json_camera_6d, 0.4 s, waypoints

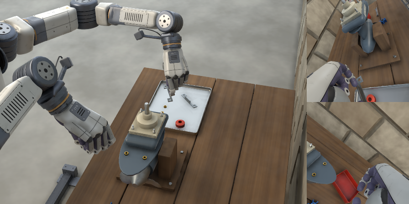R -138 109 1035, 2 78 62, 95 17 -25, 5, tips 17 33 106, 18 61 108, 6 44 74, -10 40 66, -21 39 60. L 56 -37 1455, 3 79 62, -14 -61 78, 19, tips 17 -23 107, 17 -68 109, 7 -45 63, -10 -43 56, -22 -42 51. Base. Camera 1012, -3 -78 -62
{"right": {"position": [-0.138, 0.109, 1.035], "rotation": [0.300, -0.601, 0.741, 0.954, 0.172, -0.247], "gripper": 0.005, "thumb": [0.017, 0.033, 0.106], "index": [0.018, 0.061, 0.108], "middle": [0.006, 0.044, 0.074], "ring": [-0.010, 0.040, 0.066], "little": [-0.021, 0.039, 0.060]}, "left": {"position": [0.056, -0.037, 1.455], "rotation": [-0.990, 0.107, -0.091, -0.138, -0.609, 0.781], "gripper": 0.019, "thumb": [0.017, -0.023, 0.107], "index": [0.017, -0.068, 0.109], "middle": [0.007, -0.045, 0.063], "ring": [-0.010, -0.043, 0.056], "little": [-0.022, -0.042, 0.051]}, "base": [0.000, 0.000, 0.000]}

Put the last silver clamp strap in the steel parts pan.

{"right": {"position": [-0.138, 0.109, 1.035], "rotation": [0.301, -0.600, 0.741, 0.954, 0.172, -0.247], "gripper": 0.005, "thumb": [0.017, 0.033, 0.107], "index": [0.019, 0.061, 0.107], "middle": [0.006, 0.044, 0.074], "ring": [-0.010, 0.040, 0.065], "little": [-0.021, 0.039, 0.060]}, "left": {"position": [0.063, -0.037, 1.573], "rotation": [-0.923, 0.256, -0.286, -0.383, -0.566, 0.730], "gripper": 0.003, "thumb": [0.017, -0.031, 0.104], "index": [0.019, -0.058, 0.104], "middle": [0.007, -0.045, 0.064], "ring": [-0.010, -0.043, 0.056], "little": [-0.021, -0.041, 0.052]}, "base": [0.000, 0.000, 0.000]}
